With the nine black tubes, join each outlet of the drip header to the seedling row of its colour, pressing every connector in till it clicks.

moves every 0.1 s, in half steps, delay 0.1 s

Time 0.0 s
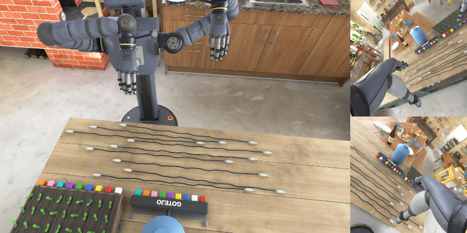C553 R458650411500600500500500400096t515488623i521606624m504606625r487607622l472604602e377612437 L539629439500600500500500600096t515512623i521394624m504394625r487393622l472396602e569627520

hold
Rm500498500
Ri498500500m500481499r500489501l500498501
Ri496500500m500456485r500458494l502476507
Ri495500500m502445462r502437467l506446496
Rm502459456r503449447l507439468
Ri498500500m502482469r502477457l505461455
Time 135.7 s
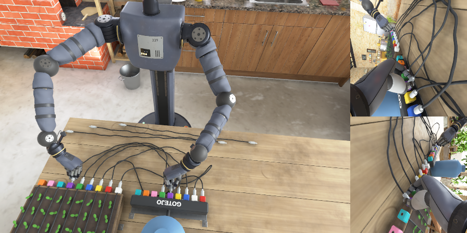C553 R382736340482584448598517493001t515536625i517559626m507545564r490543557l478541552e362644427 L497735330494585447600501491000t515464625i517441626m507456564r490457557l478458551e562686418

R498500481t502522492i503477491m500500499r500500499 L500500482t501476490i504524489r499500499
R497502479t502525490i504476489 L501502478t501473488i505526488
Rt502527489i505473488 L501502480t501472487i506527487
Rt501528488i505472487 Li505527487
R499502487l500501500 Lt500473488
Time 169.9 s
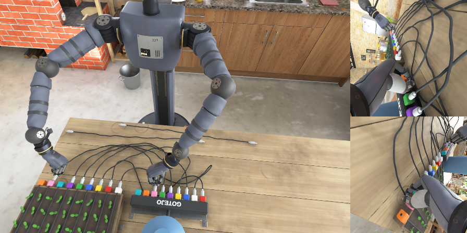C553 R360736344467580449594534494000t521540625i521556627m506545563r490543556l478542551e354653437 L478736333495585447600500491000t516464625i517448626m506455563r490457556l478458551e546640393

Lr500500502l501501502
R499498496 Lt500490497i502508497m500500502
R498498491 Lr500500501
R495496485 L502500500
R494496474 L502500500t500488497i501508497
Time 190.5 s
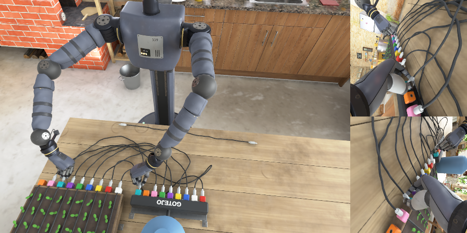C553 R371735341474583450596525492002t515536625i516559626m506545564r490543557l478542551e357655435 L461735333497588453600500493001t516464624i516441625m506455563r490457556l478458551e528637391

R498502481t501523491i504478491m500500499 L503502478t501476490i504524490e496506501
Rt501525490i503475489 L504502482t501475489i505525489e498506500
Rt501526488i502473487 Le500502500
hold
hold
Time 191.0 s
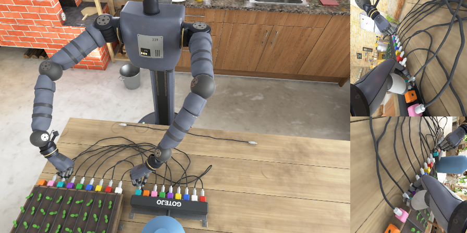C553 R371735340474583450596525492000t516537624i516558626m506545562r490543556l478542551e358655433 L461735332496588453600500493000t517463624i516442625m506455563r490457556l478458551e527638391

hold
Rt500514496i502486495 L505504487t500487495i502513495
R497502493t500500501i499500500 L505504489t500501500i500501500
R497502495t500499500i500501500 L506504493t500502500i500499500e510504500
R498502500t500498500i500503500 L505502497t500502500i500498500e516502502
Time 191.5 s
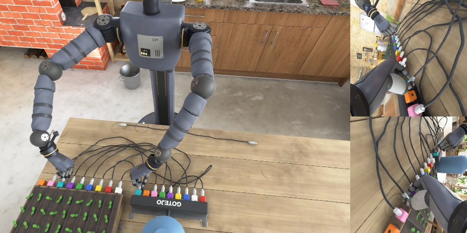C553 R371735340474583450596525492002t517535625i516560626m506545562r490543556l478542551e358655433 L461735331497588452600500493002t517465624i516441625m506455563r490457556l478458551e527638391

R499504512t500497499i500503499 L504506511t500503500i500497500e518506500
R501506523t499495499i499505499m500500502r500499502l500499501 L503508523t500503500i500497500
R502506527i499503500m500497504r500500504l500500503 L499508529
R500504527t499497500m500500505r500499504l500499504 L498504524
R498504516m500498506l501497504 L496502516t499502500m500502503r500502504l501502502
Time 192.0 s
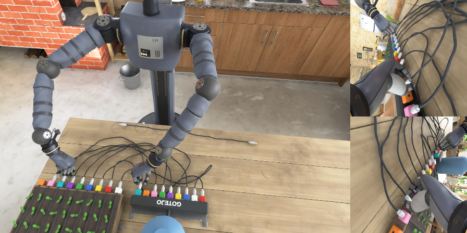C553 R371736344474582450596526492009t516530624i515565626m506543565r490543559l478541553e355655437 L462736335497588452600500493008t517468624i516436625m506455563r490457556l478458551e531639391

Ri500499500m500500507r501497504l501498505 Lt499502500m500501503r500501504l500501503
Rm500500506r500498505 Lm500501507r500502506l501502506
R502500499r500498503 L502500499i499500500r500500504
Rr500500502l500500501 Lt499501500l500500503
Rl500500501 Lm500500502r500500502l500500502
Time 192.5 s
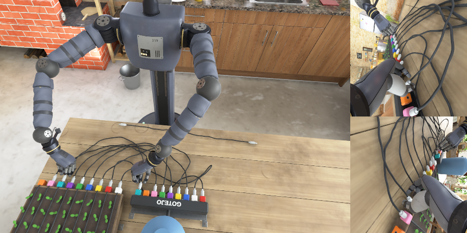C553 R371737345474583450596526492010t515529624i515565626m506543573r490540565l478539559e354655438 L461737337497588452600500493009t515470624i515436626m506457570r490458563l478461558e532639391

R502498500t500504500i501494500m500500501r500501501 L502500500t499496500i500505500m500500504r500501503l500500502
R504496499 L504498501m500500504
R505496497t500504500i501493499 L504498501i501506500
Rt499504500i500494499 Lt500497501i501506500
Ri500495500 Lt500497500i501506500
Rt500504500 Lt500496500i501506500
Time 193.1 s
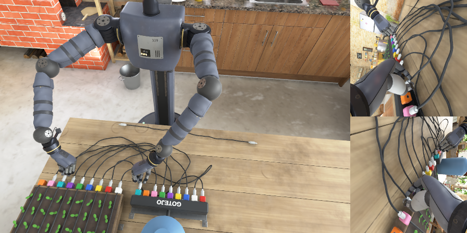C553 R372736345474583450596526492001t515534624i516557625m506543574r490540566l478539560e354654438 L462736337497588452600500493002t515466624i516442626m506457574r490459566l478461559e533639391

R499500498t500504500i500495500 L500500498t500495500i500501500
Rt500502500i500500499 L499500496t500496500i500500499
R499500494t500505499i501493498m500500499 L500498492t500498499i500506498
R499500487t501511497i502487496m500500497r500500497l501500498 L501498486t501492497i502512496m500500499r500500499l501500499
R498500483t501514495i503484494 L503498480t501487495i503516494m500500497r500500497l501500497
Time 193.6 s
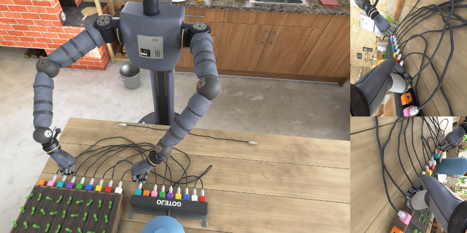C553 R372736344474583450596526492000t515537625i516555626m506543574r490540566l478539560e354655438 L461736337497588453600500493000t515463625i516446626m506457574r490459566l478461559e532639391

R497498479m500500497r500500497l501501497 L505500477t501484495i503516494
R497500477t500515495i503485494m500500497r500500497l501500497 L506500475i502516494m500500497r500500497l501500497
Ri502484494m500500497 Lm500500497r500500497l501500498
Rm500500497r500500497l500500498 Lm500500497l500500498
R496500483 Lm500500497r500500497l500500498
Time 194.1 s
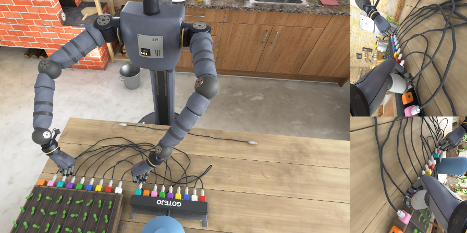C553 R371736343474583451596525492000t519537624i519554626m506543569r490540561l479539556e356656436 L461736335496588453600500493000t518464625i521448626m506457570r490460562l479461556e531639391

Rm500500497r500501497l500500498
R496500481 L503502480m500500497r500500497l500499498
R497498477m500500497r500501498l500501498e509494490 L499502477
R497498470 L499502471m500500497r499499498l500499498
R496498464 L500502465
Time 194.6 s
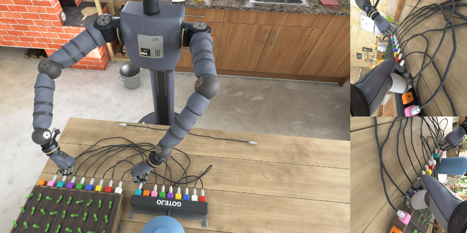C553 R372736343474583451596525492000t519537625i518554626m506543565r490541558l479540553e356655435 L461736335496588453600500493000t519464625i521448626m506457566r491460558l479460553e530639391

R496502464m500501499r499501499l500501499 L505502460
R493502459 L507502454m500499499r500499499l500499499
R494502457 L507502452
Rm500501499r500501499
R493504468 L505502462m500499499r500498499
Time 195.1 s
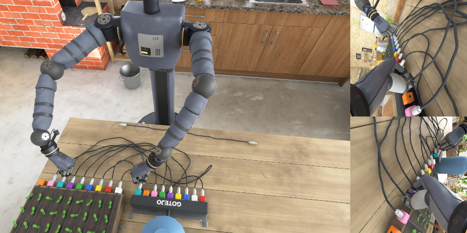C553 R372736342474584452596525493000t520537625i519554626m506544563r490542557l478542552e359656433 L461736334496589454600501492000t521464625i521448626m506456563r490458557l478459551e528640391

R493504484 L499500477
R497502497 L496500489
R497502503 L495500495
R499502504 L497498497
R499502504 L497498497
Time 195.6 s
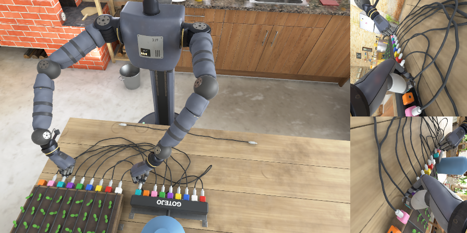C553 R372736342474583450596526492000t519537625i518554626m506545563r490543556l478542551e356654436 L461736335497588453600500493000t520464625i521448626m506455562r490457556l478458551e530638391

hold
R498502501
hold
L499498494
L498498489
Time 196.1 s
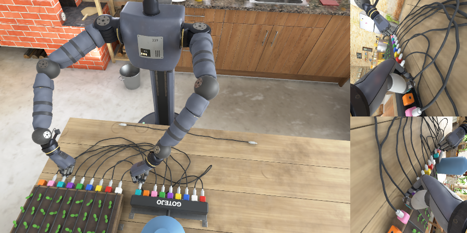C553 R372736343474582450596525492000t518538625i517554626m506545563r490543556l478542551e355654436 L460736335497588453600500493000t520464625i521448626m506455562r490457556l478458551e530638391

L502498482
R500502502 L505498470
L509496461
L511494453
R500502498 L514494450e494510501
